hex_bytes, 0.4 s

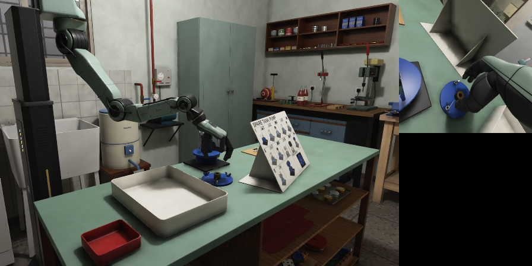R 74 352 1112, 1 100 0, 98 -1 -21, 66, tips 19 14 148, 31 99 150, 8 99 150, -13 49 80. Base. Camera 457, 0 22 98, 100 0 0

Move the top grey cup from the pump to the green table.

A426FF4687FD7E78FC64D800800800800800800800800800800800800800800800
